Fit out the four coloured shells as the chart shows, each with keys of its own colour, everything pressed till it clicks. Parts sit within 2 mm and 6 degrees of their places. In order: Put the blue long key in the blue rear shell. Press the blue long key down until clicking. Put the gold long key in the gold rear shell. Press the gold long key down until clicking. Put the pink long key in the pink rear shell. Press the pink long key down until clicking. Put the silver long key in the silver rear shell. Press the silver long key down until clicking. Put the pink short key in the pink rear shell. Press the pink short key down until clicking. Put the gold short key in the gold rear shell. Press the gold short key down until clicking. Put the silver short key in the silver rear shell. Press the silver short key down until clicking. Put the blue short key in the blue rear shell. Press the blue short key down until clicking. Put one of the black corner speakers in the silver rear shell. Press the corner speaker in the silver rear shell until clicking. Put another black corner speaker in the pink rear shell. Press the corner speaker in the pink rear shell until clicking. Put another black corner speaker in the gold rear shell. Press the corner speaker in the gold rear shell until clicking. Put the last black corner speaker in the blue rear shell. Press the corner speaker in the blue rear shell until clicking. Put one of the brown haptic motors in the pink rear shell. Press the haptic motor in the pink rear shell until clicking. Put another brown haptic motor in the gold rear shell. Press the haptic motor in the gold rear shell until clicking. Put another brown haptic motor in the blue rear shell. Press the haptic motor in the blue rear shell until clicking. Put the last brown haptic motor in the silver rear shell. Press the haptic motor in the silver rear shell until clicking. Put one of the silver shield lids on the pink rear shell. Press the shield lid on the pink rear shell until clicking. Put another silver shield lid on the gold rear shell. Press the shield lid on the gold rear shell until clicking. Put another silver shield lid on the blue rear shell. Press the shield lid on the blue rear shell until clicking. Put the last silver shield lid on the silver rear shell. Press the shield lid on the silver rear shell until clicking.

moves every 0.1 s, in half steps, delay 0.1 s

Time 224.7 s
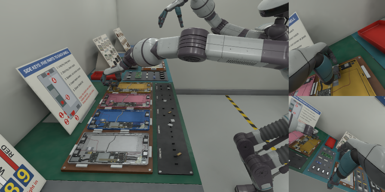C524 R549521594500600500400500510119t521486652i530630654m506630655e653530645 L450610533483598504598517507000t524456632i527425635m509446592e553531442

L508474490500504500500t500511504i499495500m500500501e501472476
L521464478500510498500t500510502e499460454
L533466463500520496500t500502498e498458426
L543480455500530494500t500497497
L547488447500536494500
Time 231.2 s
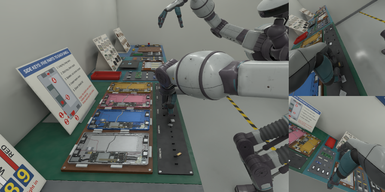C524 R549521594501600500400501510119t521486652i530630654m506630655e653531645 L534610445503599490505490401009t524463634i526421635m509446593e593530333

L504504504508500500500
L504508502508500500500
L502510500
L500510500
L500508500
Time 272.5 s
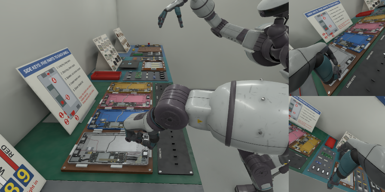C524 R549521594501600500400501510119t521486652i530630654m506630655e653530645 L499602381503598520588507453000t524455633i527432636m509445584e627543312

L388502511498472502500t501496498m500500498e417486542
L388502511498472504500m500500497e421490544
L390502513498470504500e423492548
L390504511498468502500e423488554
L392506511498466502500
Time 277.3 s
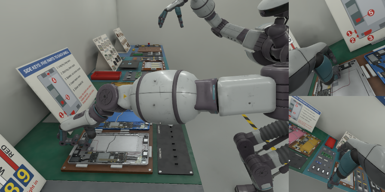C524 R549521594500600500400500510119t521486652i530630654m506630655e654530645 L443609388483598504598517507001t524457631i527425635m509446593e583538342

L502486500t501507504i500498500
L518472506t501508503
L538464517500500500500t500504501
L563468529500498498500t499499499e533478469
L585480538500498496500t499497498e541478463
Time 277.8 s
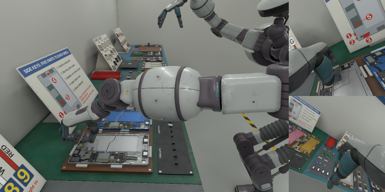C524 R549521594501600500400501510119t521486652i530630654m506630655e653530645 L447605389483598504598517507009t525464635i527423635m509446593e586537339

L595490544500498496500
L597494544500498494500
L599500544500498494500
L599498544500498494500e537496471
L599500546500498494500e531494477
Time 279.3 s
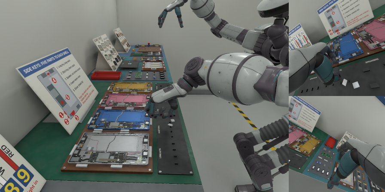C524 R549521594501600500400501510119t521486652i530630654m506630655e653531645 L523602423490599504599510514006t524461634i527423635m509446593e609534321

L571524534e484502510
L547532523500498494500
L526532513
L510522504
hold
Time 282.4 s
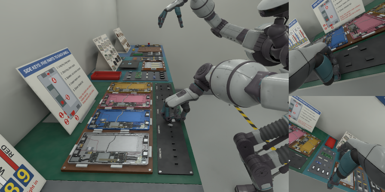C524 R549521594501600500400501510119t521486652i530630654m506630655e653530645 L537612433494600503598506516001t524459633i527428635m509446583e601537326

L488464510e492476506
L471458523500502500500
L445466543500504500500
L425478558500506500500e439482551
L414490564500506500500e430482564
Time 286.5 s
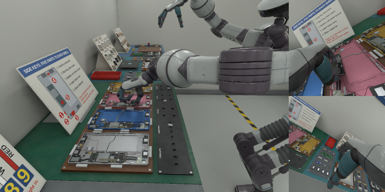C524 R549521594500600500400501510119t521486652i530630654m506630655e653530645 L484608470483598505599517503007t524461633i526422636m509446592e567534364

L500508498
L500514498
L500516500
L498518498t500501502
L498520498
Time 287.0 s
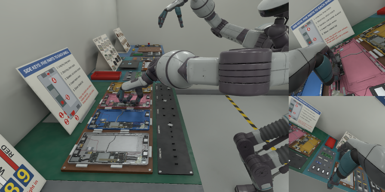C524 R549521594500600500400500510119t521486652i530630654m506630655e653530645 L484609470483598505599517503005t524460631i526422636m509446592e567535364

L498520498t501502504
Lt501503504
hold
Lt501504505
L496516498t500505505
L496502498
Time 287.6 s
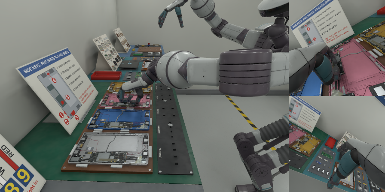C524 R550521594500600500400500510119t521486652i530630654m506630655e653530645 L484609470483598505599516503004t524459632i526422636m509446592e567535364

L498488500t500506505
L512474512500500500500e500480504
L531466527500500498500t500504501
L553470547498500496500t500498498
L569484562498500494500t500497497
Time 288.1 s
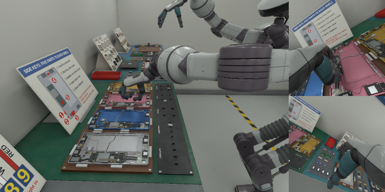C524 R549521594501600500400501510119t521486652i530630654m506630655e653530645 L488604474485599505599515503010t524465637i526422636m509446592e567532365

L574490570498500494500t500497497e481482540
L578496570498498492500e479482546
L578498570498498492500e477488553
L580500572500500492500e477496557
L580500572500500494500e479492556
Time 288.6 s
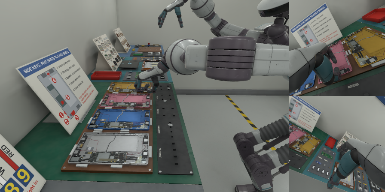C524 R549521594501600500400501510119t521486652i530630654m506630655e653530645 L508602491490599504599510504007t524461633i526422636m509446592e562529375

L580500570498500494500e479492562
L578500572498500494500e478494566
L578506570498500492500e478500572
L578506570500498492500e480500576
L576508568500498492500
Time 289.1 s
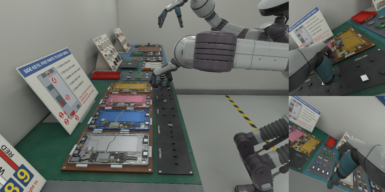C524 R549521594501600500400501510119t521486652i530630654m506630655e654530645 L530603509495600503600505504007t524461633i526422636m509446592e556528392

L569510564500500492500
L559516553498500492500
L541522535e491514544
L524526521500500496500e495510528
L508518506
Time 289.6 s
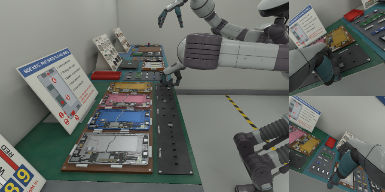C524 R549521594501600500400501510119t521486652i530630654m506630655e653530645 L545607522500600503600500505007t524461633i526422636m509446592e552531408

L502506502
hold
hold
L492502510
L488504518
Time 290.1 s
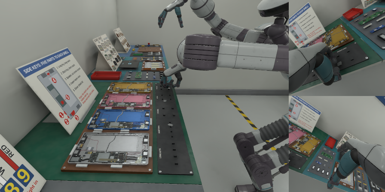C524 R549521594501600500400501510119t521486652i530630654m506630655e653530645 L546608523501600503600499505007t524461633i526422636m509446592e552532410

L490508516
L494510508
L498510502
L500506500
L500504500
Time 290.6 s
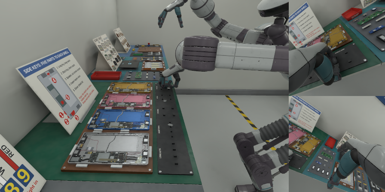C524 R549521594501600500400501510119t521486652i530630654m506630655e653530645 L544610526501600503600499505007t524461633i526422636m509446592e552533412

hold
hold
Li500502500
Lt500497500i501505500
Lt500496500i501505500
Lt500496500i501505500
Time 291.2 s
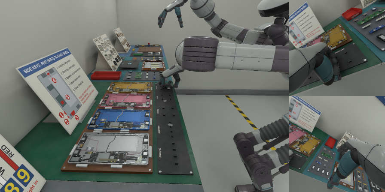C524 R549521594501600500400501510119t521486652i530630654m506630655e653530645 L544611526501600503600499505004t524460633i527425636m509446592e552534412

Lt500497500i500505500
Lt500497500i500505500
Lt500500499i500502499
Lt501497497i501503497m500500496
hold
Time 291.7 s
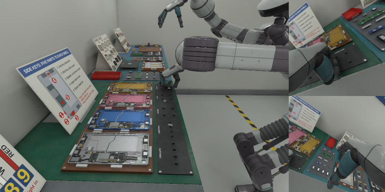C524 R549521594501600500400501510119t521486652i530630654m506630655e653530645 L544611526501600503600499505001t524458634i527429636m509446592e552534412

Lt501495498i501505498m500500496
Lm500500496
Lm500500496
Lt500496499m500500496
L500500500
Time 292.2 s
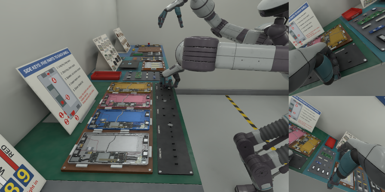C524 R549521594501600500400501510119t521486652i530630654m506630655e653530645 L544610526501600503600499505000t524458633i527430635m509446585e552534412

L500492500m500500497
L498482500
L480470498
L454466493e504476488
L422472486500498500500e505480478
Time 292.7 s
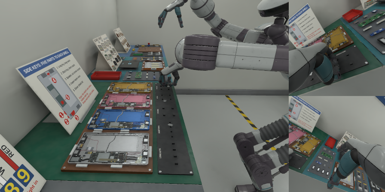C524 R549521594501600500400501510119t521486652i530630654m506630655e653530645 L541606525501600503600499505000t524458634i527430636m509446581e552532412

L400484484e503494476
Re500500500 L390496481500498500500e502502480
L386500481e502504482
L386498481502498502500e500508492
L390506481502496502500e498516498
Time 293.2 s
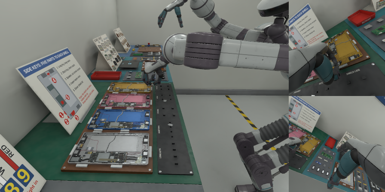C524 R549521594501600500400501510119t521486652i530630654m506630655e653530645 L514603521502600503600498507000t524458634i527430636m509446581e553530407

L398512484e498516502
L410516486502498502500t500495498i500503499m500499499e498516506
L440526489e498518504
L466526493
L486518498
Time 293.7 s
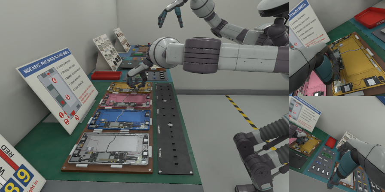C524 R549521594501600500400501510119t521486652i530630654m506630655e653530645 L493607518502600503600498509000t524458634i527430636m509445581e552534408

hold
hold
hold
L500502500510502500500
L500506498520504498500
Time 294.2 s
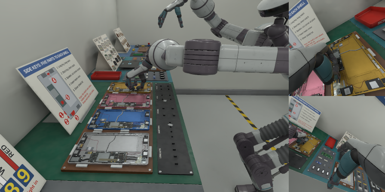C524 R549521594500600500400501510119t521486652i530630654m506630655e653530645 L491609518501600504600499509000t524458634i527430636m509445581e552535408

L498506496518504498500
L500504498t501496498i501503498
Lt500499499i500501499
Lt500501500i500499500
hold
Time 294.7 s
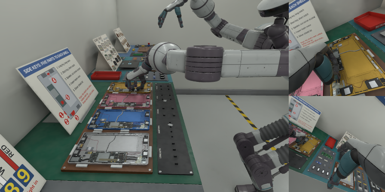C524 R549521594501600500400501510119t521486652i530630654m506630655e653530645 L491610518502599514600497506000t524458634i527430636m509445581e553539402

Lt500502500i500499500
Li500498500
Lt500504500i499496500
Lt500504500i499494500m500501504
Lt500502500m500501507
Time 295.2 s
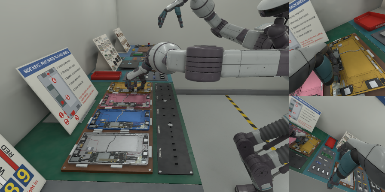C524 R549521594501600500400501510119t521486652i530630654m506630655e653530645 L491610518502599514600497506005t524461633i527426636m509445581e553539402

Lt501499500m500500507
Lm500500507
Lt500499500m500500505
Lm500500504
hold
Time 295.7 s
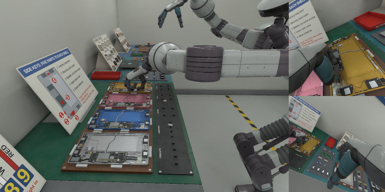C524 R549521594501600500400501510119t521486652i530630654m506630655e653530645 L491610518502599514600497506006t524461633i526422636m509446591e553539402

hold
L502496502494500510500
L502492502489500522500
L498490504487500526500
L492494502487500526500e497482522
L480498504492500516500e497486522
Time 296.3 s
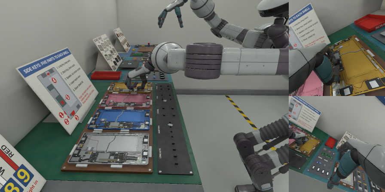C524 R549521594501600500400501510119t521486652i530630654m506630655e653530645 L491608518490599508599509506007t524461633i526422636m509446593e553537404

L472500501
L480502502
L492504500
L500508500
L500510500
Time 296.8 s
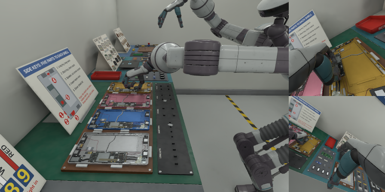C524 R549521594501600500400501510119t521486652i530630654m506630655e653530645 L486608519484599504599516506007t524461633i526422636m509446593e552536407

L500514500
L500518500
L498520498
L498522498t501502502
L496520498t501503503
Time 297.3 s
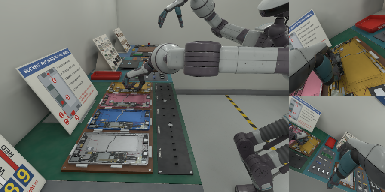C524 R549521594500600500400500510119t521486652i530630654m506630655e653530645 L487609519484599505599516505004t524459631i526422636m509446593e552537407

Lt501504504
hold
Lt501505505
L496516498
L496502500t501506505
L500488498t500506505e500484502
L514474488
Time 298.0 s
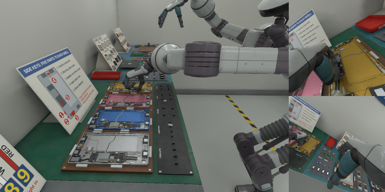C524 R549521594500600500400500510119t521486652i530630654m506630655e653530645 L486609519484599505599516506005t525460633i526422636m509446593e552537407

L535466473500504500500
L559470453500508498500t500498498
L575482440498510494500t500497497e520480418
L584494434498510494500t500497497e524480415
L586498434498510494500e526488419
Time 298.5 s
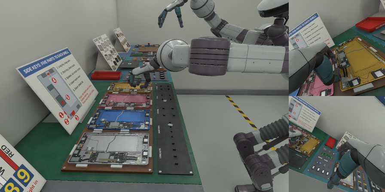C524 R549521594500600500400500510119t521486652i530630654m506630655e653530645 L497603510485599505599515501008t524463635i526422636m509445593e555532394

L588502432498510492500e530492415
L588502432498510492500e532492419
Re502498500 L588504432498510492500e536492417
L588508432498510492500e538502423
L577510440498510492500e538498427
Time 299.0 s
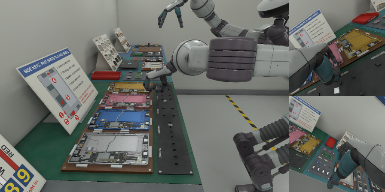C524 R549521594501600500400501510119t521486652i530630654m506630655e653531645 L520603492490599505599511492007t524461633i526422636m509445593e563530372

L567524448498510492500e533506439
L545528465498508494500
L524530481
L510522492498502496500
hold
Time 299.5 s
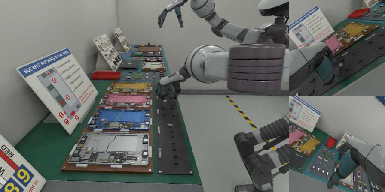C524 R549521594500600500400500510119t521486652i530630654m506630655e654530645 L535608481494600505599507485007t524461633i526422636m509445593e570532359

hold
L500500500
L498500502
L492504512
L487506522
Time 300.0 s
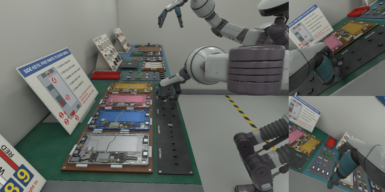C524 R549521594500600500400501510119t521486652i530630654m506630655e654530645 L535609480495600504599506484007t524461633i526422636m509445593e570532359

L490510520
L496514512
L498514502
L500512500
hold
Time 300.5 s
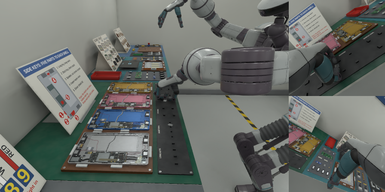C524 R549521594501600500400501510119t521486652i530630654m506630655e654530645 L533612484495600504599505484007t524461633i526422636m509445593e568534363

hold
L500504500i501502500
Lt500497501i501505500
hold
Lt500496500i500505500
L500504500t500497500i500505500
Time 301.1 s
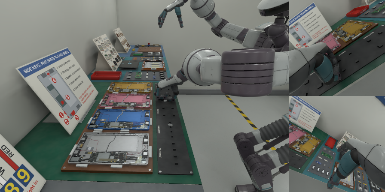C524 R549521594500600500400500510119t521486652i530630654m506630655e654530645 L533612484495600505599506484002t524459633i527427636m509445593e568534363

Lt500502500i500501500
Lt500499499i500502499m500500499
Lt501498499i501503498m500501496
Lt500497499
Lt500496499i500504498m500500496
Lm500500496
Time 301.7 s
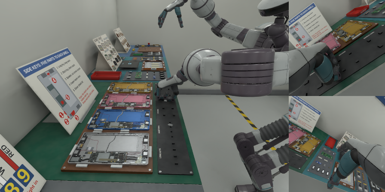C524 R549521594501600500400501510119t521486652i530630654m506630655e654530645 L533612484495600505599506484001t524459633i527429635m509446590e568534363

hold
Lm500500496
L500502500
L500492500m500500497
L500480498m500499497e502482500
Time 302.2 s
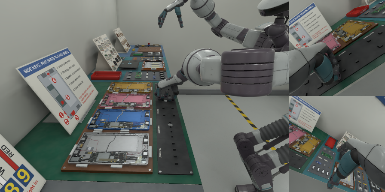C524 R549521594500600500400501510119t521486652i530630654m506630655e654530645 L533612484495600505599506484001t524459633i527429635m509446584e568534363

L492464488e510472486
L481458474500498500500e519476472
L461462449500494500500e529482459
L450476429500492500500e537494445
L440486419502492500500e543498439
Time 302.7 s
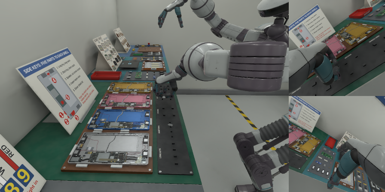C524 R549521594500600500400500510119t521486652i530630654m506630655e653530645 L529604479495600504599506486002t524459633i527429635m509445581e571530358

L438494415500492500500e543498441
L438494415500492500500e541502449
L438498415500494500500e539508453
L438500415500494500500e537504459
L440502415500494500500
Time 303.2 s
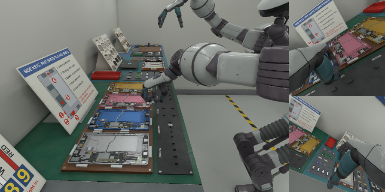C524 R549521594500600500400500510119t521486652i530630654m506630655e653530645 L513602457495600504600505493002t524459633i527429635m509445581e582530344

L438496417500492502500
L440506415500492502500
L438506417500492502500e523506479
L440510417500492500500e520502480
L446510425500492502500e516504484
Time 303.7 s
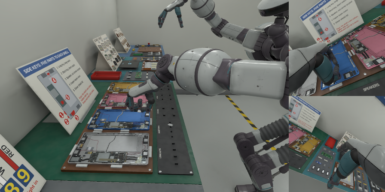C524 R549521594500600500400500510119t521486652i530630654m506630655e654530645 L497603435495600504600505499002t524459633i527429635m509445581e590532335

L455518437500492502500
L471522459
L485526478
L494518492498498500500
hold
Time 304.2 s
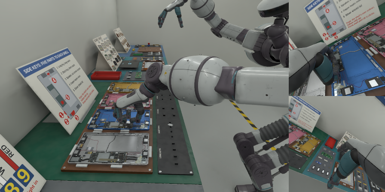C524 R549521594500600500400501510119t521486652i530630654m506630655e653530645 L487608421494600504600505504002t524459633i527429635m509445581e592534333

hold
hold
L500504500
L500508500500502500500
L500508500
